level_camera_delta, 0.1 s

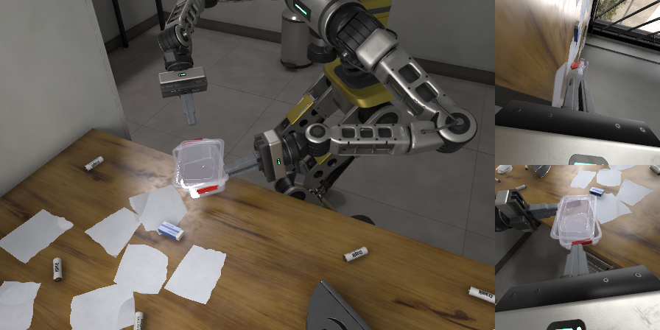R -151 549 779, 21 64 -74, -96 0 -27, 0. L -55 590 639, -94 16 -29, -15 -99 -5, 6. Camera 1007, -2 67 74, 100 3 0

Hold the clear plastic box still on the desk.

R505507481500500500500 L500503499500500498494
